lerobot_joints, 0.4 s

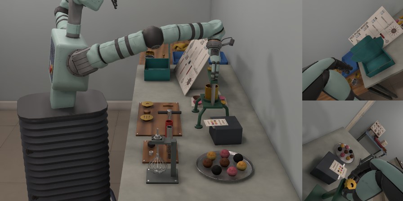R joints 118 51 -115 44 -137 139 -113, 604 -400 222, -1 0 -100, -42 -91 0, 21, tips 13 23 104, 17 56 105, 3 58 105. L joints -29 99 98 112 160 -136 83, 294 399 390, 0 0 -100, -100 0 0, 81, tips 13 10 103, 18 -89 104, 3 -90 105. Torso joints 209. Base. Camera -130 -1968 827, 25 89 -39, 96 -28 -1
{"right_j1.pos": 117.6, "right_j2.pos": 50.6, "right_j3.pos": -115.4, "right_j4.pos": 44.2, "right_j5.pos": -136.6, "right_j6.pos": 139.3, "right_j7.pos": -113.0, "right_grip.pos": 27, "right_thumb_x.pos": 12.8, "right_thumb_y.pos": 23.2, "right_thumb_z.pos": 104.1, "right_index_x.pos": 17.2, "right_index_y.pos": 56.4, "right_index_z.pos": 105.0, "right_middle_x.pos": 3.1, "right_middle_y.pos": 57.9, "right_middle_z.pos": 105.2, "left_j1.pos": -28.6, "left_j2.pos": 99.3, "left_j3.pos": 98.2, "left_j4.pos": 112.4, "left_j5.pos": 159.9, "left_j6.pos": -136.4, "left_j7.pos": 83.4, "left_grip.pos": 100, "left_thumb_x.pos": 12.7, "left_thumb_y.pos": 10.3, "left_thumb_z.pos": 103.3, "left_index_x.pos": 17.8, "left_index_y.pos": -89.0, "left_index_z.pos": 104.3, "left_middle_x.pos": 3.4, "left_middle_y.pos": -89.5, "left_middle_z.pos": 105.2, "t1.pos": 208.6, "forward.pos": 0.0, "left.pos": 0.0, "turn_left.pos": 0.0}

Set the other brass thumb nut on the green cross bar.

{"right_j1.pos": 117.3, "right_j2.pos": 49.5, "right_j3.pos": -116.2, "right_j4.pos": 42.3, "right_j5.pos": -136.4, "right_j6.pos": 140.4, "right_j7.pos": -113.0, "right_grip.pos": 27, "right_thumb_x.pos": 12.8, "right_thumb_y.pos": 21.9, "right_thumb_z.pos": 104.3, "right_index_x.pos": 17.4, "right_index_y.pos": 56.9, "right_index_z.pos": 104.4, "right_middle_x.pos": 3.1, "right_middle_y.pos": 59.0, "right_middle_z.pos": 105.2, "left_j1.pos": -28.6, "left_j2.pos": 99.3, "left_j3.pos": 98.2, "left_j4.pos": 112.3, "left_j5.pos": 159.9, "left_j6.pos": -136.4, "left_j7.pos": 83.4, "left_grip.pos": 100, "left_thumb_x.pos": 12.7, "left_thumb_y.pos": 10.3, "left_thumb_z.pos": 103.3, "left_index_x.pos": 17.8, "left_index_y.pos": -89.0, "left_index_z.pos": 104.3, "left_middle_x.pos": 3.4, "left_middle_y.pos": -89.5, "left_middle_z.pos": 105.3, "t1.pos": 208.6, "forward.pos": 0.0, "left.pos": 0.0, "turn_left.pos": 0.0}
